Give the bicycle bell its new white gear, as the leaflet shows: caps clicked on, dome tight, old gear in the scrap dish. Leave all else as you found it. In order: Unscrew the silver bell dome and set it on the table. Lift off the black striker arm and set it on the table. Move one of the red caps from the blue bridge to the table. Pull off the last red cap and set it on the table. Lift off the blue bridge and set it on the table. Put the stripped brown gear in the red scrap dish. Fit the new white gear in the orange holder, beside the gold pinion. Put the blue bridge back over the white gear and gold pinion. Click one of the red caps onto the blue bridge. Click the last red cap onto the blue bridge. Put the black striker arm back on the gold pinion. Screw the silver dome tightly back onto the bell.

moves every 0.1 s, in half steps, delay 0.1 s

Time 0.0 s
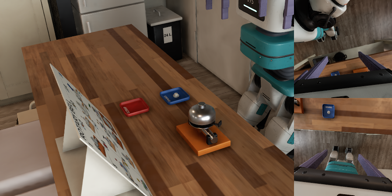C530 R557615601500600500472500596128e543560674 L594606541500600500528500404128e663559519

hold
B502500495
B509500482
B517499465
B525499450
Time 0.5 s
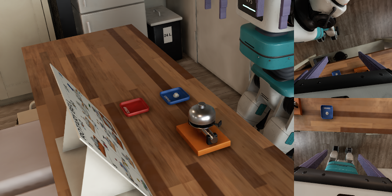C530 R553614604500600500477500597128e542560678 L586606542500600500523500403128e653559516

L494500502 B530499440
R498500501 B532498435
B532498436
B529498441
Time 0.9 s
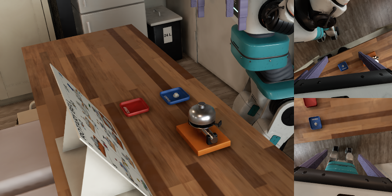C530 R538615615500600500494500600128e540560687 L560606548500600500506500400128e627558512

B524499452
B516499466
B507500483
L504500499
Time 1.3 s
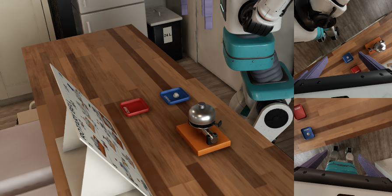C530 R527615625500600500507500600128e540560698 L541606556501600500493500400128e598558511

L505500496
hold
hold
hold
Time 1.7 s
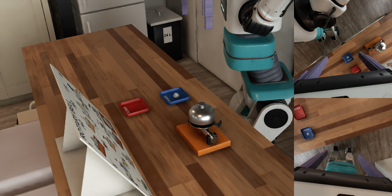C530 R528615625500600500507500600128e540560698 L542606556500600500493500400128e599559511

hold
L496506485500496500460
L493512468500490500460
L489520443500480500460
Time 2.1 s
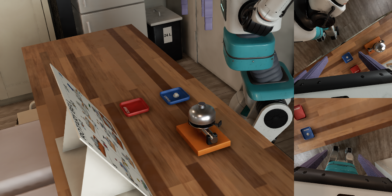C530 R528615625500600500507500600128e540560698 L541607552500600500497500400128e599561509

L485526424500474500500e510540467
L482530410500470500460e510544467
L481532406497470500460e511542472
L480532405497468500461e522524489
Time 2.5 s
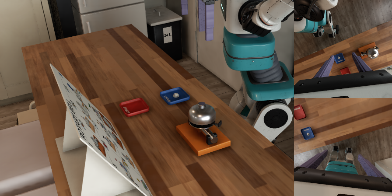C530 R528615625500600500507500600128e540560698 L537613534500600501518501402055e601570502

L480532405497468500500e523514497
L480530405498468501500e515516494
L480532405498468501500e507520490
L480534405496468501500e503518490
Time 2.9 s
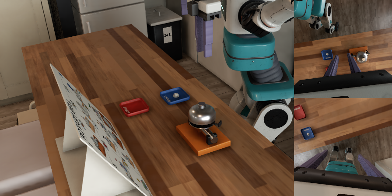C530 R528615625500600500507500600128e540560698 L533621513500600502541501409036e604575500

L481536406496468501500e498514491
L481536409497470500500e494512492
L482538410498470501500e490510493
L485538424498474501500
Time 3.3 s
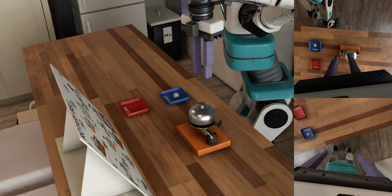C530 R528615625500600500507500600128e540561698 L530629494500600501561501421036e603578498

L488534441497480500500
L492526463497488500500
L495518484498494501500
L500510493
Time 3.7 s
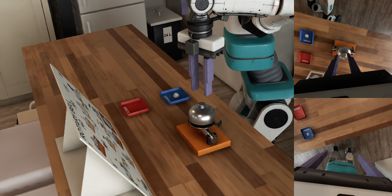C530 R528615625500600500507500600128e540560698 L528635485500600501568500427036e601580496

hold
hold
hold
hold
L498514497
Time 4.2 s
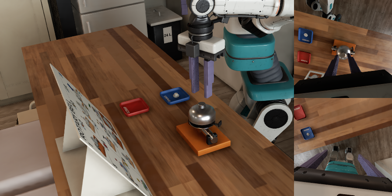C530 R528615625500600500507500600128e540560698 L528635485500600500569500427036e601580496

L498530494
L499540496
L502540499
L502528499
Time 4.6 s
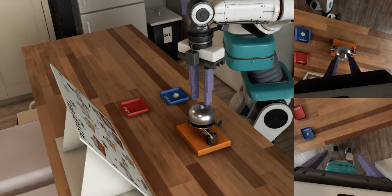C530 R528615625500600500507500600128e540560698 L528643484500600501569500427036e602582496

L500516500
hold
hold
L500500500
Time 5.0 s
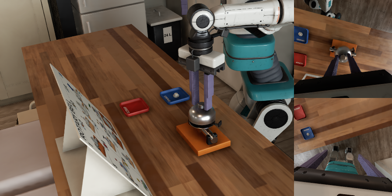C530 R528615625500600500507500600128e540560698 L528645484500600500569500427036e602583495

L500500500500500500464
hold
hold
hold
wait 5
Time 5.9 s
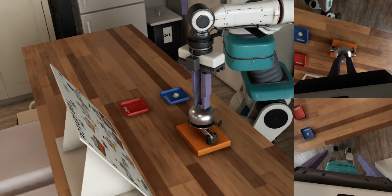C530 R528615625500600500507500600128e540560698 L528645484500600500569500427020e602582495

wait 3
L500500500500454500500
L500500500500408500500
L500500500500390500500
L500500500500390500500
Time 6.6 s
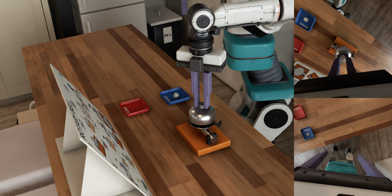C530 R528615625500600500507500600128e540560698 L528645484500600500596500473020e602579497

L500500500500390500500e495462519
L500500500500390500500
L500500500500390500500
L500500500500390500500
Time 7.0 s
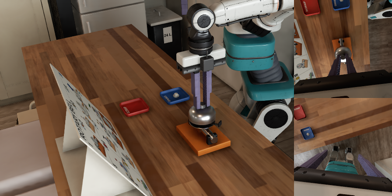C530 R528615625500600500507500600128e540560698 L528645484500600500584500553020e601571502

L500500500500390500500
L500500500500390500500e485458529
L500500500500392500500e487470522
L500498500502392499500e493488510
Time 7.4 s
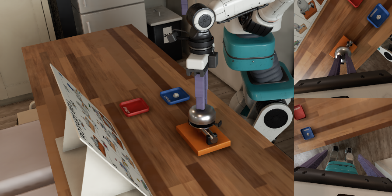C530 R528615625500600500507500600128e540560698 L528645484500600500518500598020e598563507

L500498500502390499500e497496502
L500498500500390500500e500502497
L500498500500390500500e502504496
L500498500500390500500e500500500
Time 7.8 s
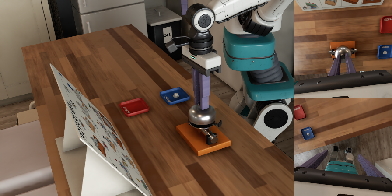C530 R528615625500600500507500600128e540560698 L528645484500600500439500579020e598563507

L500498500500390500500e501498502
L500498500500390500500e502502499
L500498500500390500500e502502499
L500498500500390500500e500500500
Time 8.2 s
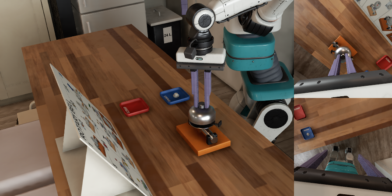C530 R528615625500600500507500600128e540560698 L528645484500600500400500508020e598563507

L500498500500390500500e500498500
L500498500500390500500e502502499
L500498500500392500500e498496504
L500498500500392500500e496492505
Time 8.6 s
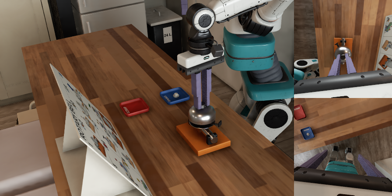C530 R528615625500600500507500600128e540560698 L528645484500600500427500432020e598563507

L500498500500390500500
L500498500500398500500
L500498500500436500500
hold
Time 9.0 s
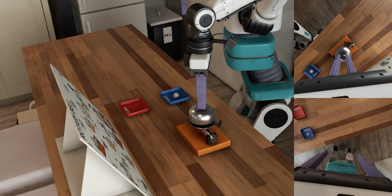C530 R528615625500600500507500600128e540560698 L528645484500600500486500401020e595558511

L500498500500496500500
hold
hold
L500498500500500500510
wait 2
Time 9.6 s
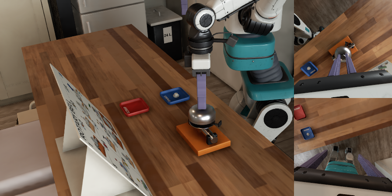C530 R528615625500600500507500600128e540560698 L528645484500600500488500401020e595557511

hold
hold
hold
L500500500500524500500e508516487
L500500500500566500500
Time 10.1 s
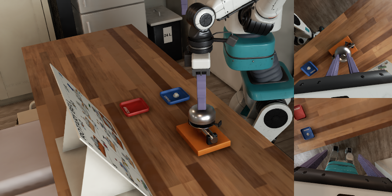C530 R528615625500600500507500600128e540560698 L528645484500600500486500401030e596559510

L500502500500594500500
L500502500500602500500
L500500500500604500500
L500500500500604500500
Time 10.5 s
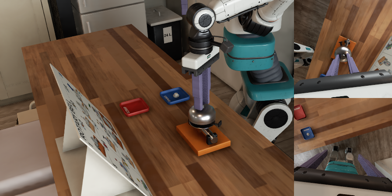C530 R528615625500600500507500600128e540560698 L528645484500600500426500433030e600566504

L500500500500604500500
L500500500499602498500
L500500500499602498500
L500502500500604500500
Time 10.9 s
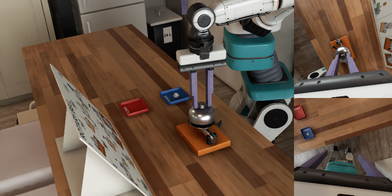C530 R528615625500600500507500600128e540560698 L528645484500600500400500495030e601572501

L500502500501604502500
L500500500500604500500
L500500500500604500500
L500500500500602500500
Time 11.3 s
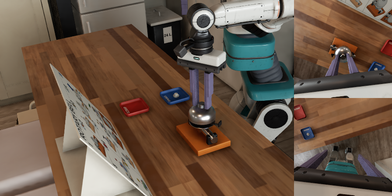C530 R528615625500600500507500600128e540560698 L528645484500600500433500575030e602580496

L500502500500602500500
L500502500500604500500
L500500500500604500500
L500500500500604500500
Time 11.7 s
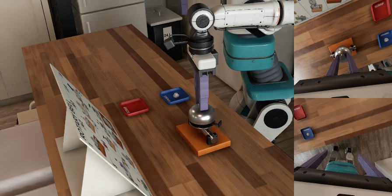C530 R528615625500600500507500600128e540560698 L528645484500600500505500600030e602585494

L500500500500604500500e498524491
L500500500500602500500
L500500500500602500500
L500502500500604500500
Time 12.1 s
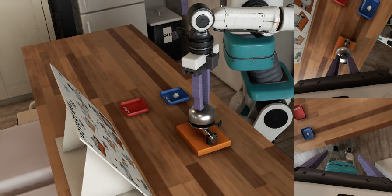C530 R528615625500600500507500600128e540560698 L528645484500600500574500567030e601590492

L500502500500604500500
L500500500500604500500
L500500500500604500500
L500500500500602500500
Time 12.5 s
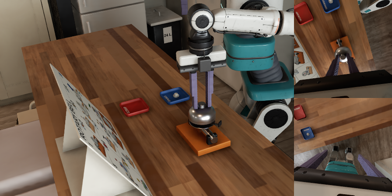C530 R528615625500600500507500600128e540560698 L528645484500600501600500495030e601593492

L501500502500602500500
L500500500498604501500e496516495
L500500500498580501500
L500500500499538498500
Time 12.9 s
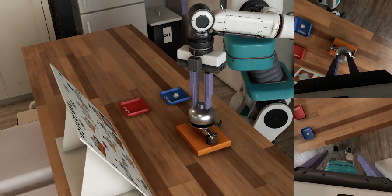C530 R528615625500600500507500600128e540560698 L527645484499600500569501427030e601596491

hold
hold
L500500500500500500470
hold
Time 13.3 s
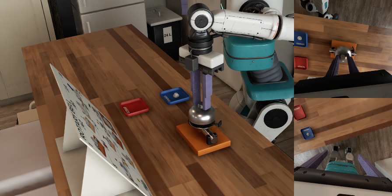C530 R528615625500600500507500600128e540560698 L528645484500600500561500421030e600596491

hold
hold
hold
hold
L500500500500476500500e505488504
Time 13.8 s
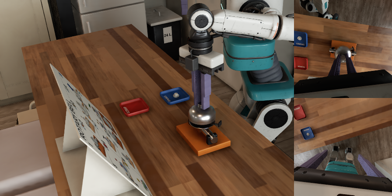C530 R528615625500600500507500600128e540560698 L528645484500600500561500421020e600596491

L500500500500432500500e506472508
L500500500500402500500
L500500500500392500500
L500500500500392500500
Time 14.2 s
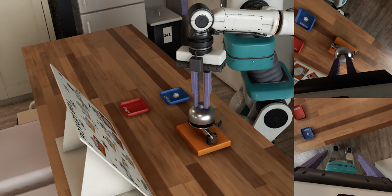C530 R528615625500600500507500600128e540560698 L528645484500600500597500474020e601591492

L500500500500392500500
L500500500500392500500
L500500500500392500500
L500500500500392500500
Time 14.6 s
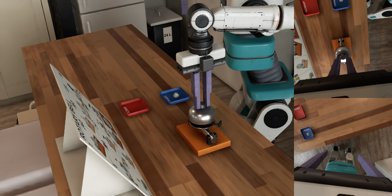C530 R528615625500600500507500600128e540560698 L528645484500600500585500553020e602586494

L500500500500392500500
L500500500500392500500
L500498500500392500500
L500498500500392500500
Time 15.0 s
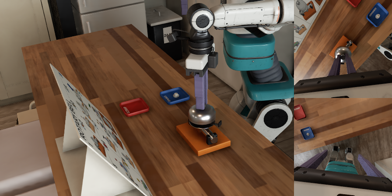C530 R528615625500600500507500600128e540560698 L528645484500600500520500598020e602581496

L500498500500392500500e500480510
L500498500500392500500
L500498500500392500500
L500498500500392500500e496472515
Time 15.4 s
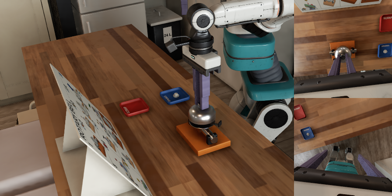C530 R528615625500600500507500600128e540560698 L528645484500600500442500581020e601575499

L500498500500392500500
L500498500500392500500
L500498500500392500500
L500498500500392500500
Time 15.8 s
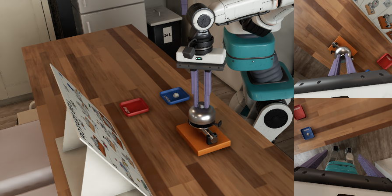C530 R528615625500600500507500600128e540560698 L528645484500600500401500513020e600568503

L500498500500392500500
L500498500500392500500e489476518
L500496500500392500500e498494504
L500496500500392500500e498496501
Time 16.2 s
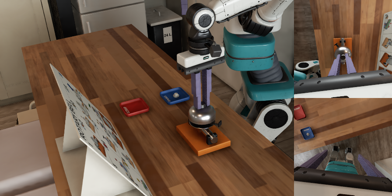C530 R528615625500600500507500600128e540560698 L528645484500600500423500436020e598563507

L500496500500392500500e496492505
L500496500500392500500
L500496500500392500500
L500496500500416500500
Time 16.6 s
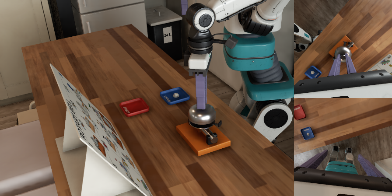C530 R528615625500600500507500600128e540560698 L528645484500600500494500400020e595558511

L500496500500460500500
hold
hold
L500496500500500500500
hold
hold
L500500500
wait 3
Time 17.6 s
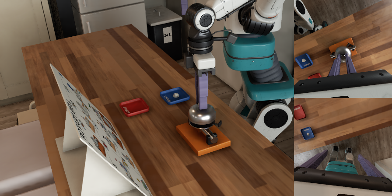C530 R528615625500600500507500600128e540560698 L528645484500600500512500401020e594556512

L500500500500500500510
hold
hold
hold
L501500502500516500500
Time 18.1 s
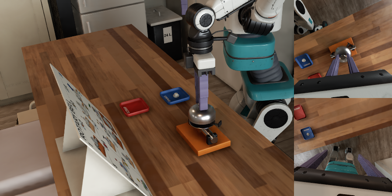C530 R528615625500600500507500600128e540560698 L528645484500600500512500401030e594556512

L501498502500556500500
L500498500500590500500
L502500499500602500500
L500500500500604500500
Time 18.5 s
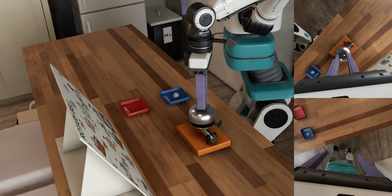C530 R528615625500600500507500600128e540560698 L528644484500600500456500410030e598562508

L500500500500604500500
L500500500500602500500
L500500500499602498500
L500500500499604498500
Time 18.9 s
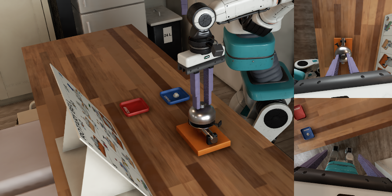C530 R528615625500600500507500600128e540560698 L528644484500600500405500467030e601570502

L500502500500604500500e507540477
L500502500500604500500
L500502500500604500500
L500500500500602500500
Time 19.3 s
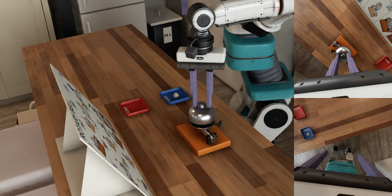C530 R528615625500600500507500600128e540560698 L528645484500600500410500544030e602578498

L500500500500602500500
L500500500500604500500
L500500500500604500500
L500502500500604500500
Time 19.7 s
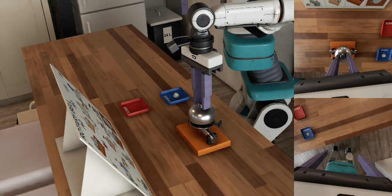C530 R528615625500600500507500600128e540560698 L528645484500600500468500595030e602583495

L500502500500604500500
L500500500500602500500
L500500500500602500500
L500500500500604500500
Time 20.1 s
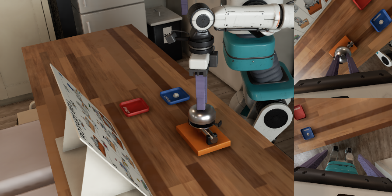C530 R528615625500600500507500600128e540560698 L528645484500600500544500590030e602588493

L500500500500604500500
L500500500499604498500
L500500500500604500500
L500502500500602500500
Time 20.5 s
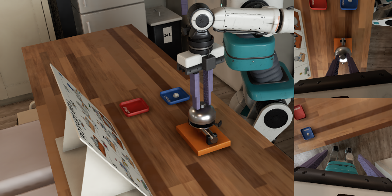C530 R528615625500600500507500600128e540560698 L528645484500600500595500532030e601591492

L500502500500602500500e498520494
L500500500500604500500
L500500500500604500500
L500500500500588500500
